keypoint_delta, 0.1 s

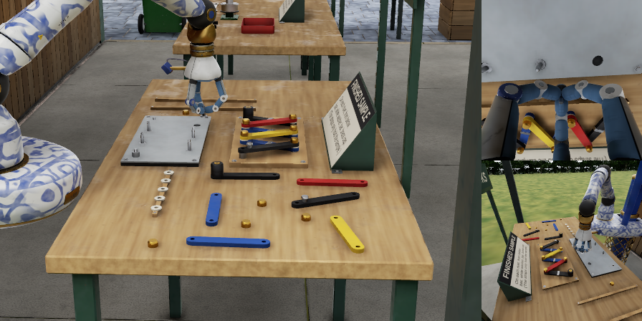R -93 567 1950, 1 100 -1, 59 0 81, 3, tips 0 -10 132, 8 5 132, -8 4 131. Base. Camera 1491, 0 34 94, 100 0 0

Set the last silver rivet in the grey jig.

R489505537503501506498501498t500506495i491494492m509495494
